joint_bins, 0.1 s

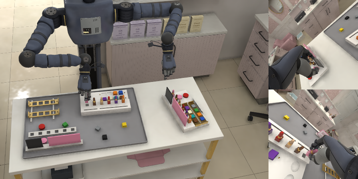R joints 79 30 -101 123 -149 94 -81, 473 -81 109, 9 -11 -99, 99 -6 10, 13, tips 15 33 124, 24 61 125, 6 60 125, -10 42 56, -22 42 51. L joints 89 92 -92 122 70 -54 31, 460 391 197, 1 0 -100, -100 10 -1, 21, tips 15 -22 124, 15 -72 125, 6 -43 74, -10 -40 66, -21 -39 60. Torso joints 757. Base. Camera 1764 -155 1468, -68 19 -71, 22 97 5

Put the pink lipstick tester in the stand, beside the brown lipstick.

128 127 128 128 128 128 128 1 128 128 128 128 128 128 128 128 128 128 128 128 128 128 128 128 128 128 128 128 128 128 56 128 128 128 128 128 128 128 128 128 128 128 128 128 128 128 128 128 128 128
